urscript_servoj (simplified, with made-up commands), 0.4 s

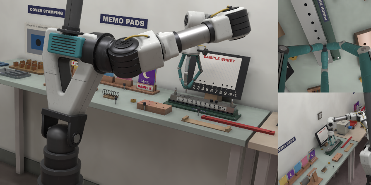R joints 127 44 -117 88 -70 83 86, 603 -197 100, 0 1 -100, -68 73 1, 7, tips 0 -10 198, 9 5 198, -8 5 198. Torso joints 213. Base. Camera -949 -852 530, 83 48 -27, 52 -85 7
servoj([2.2246, 0.7616, -2.0387, 1.5402, -1.2264, 1.4546, 1.5014])
rq_move(245)
set_thumb([0.000, -0.010, 0.198])
set_index([0.009, 0.005, 0.198])
set_middle([-0.008, 0.005, 0.198])
set_torso([0.213])
set_base([0.000, 0.000, 0.0000])

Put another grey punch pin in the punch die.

servoj([2.2001, 0.8035, -2.0489, 1.4970, -1.2560, 1.4526, 1.4231])
rq_move(248)
set_thumb([0.000, 0.004, 0.193])
set_index([-0.009, -0.007, 0.189])
set_middle([0.010, -0.006, 0.190])
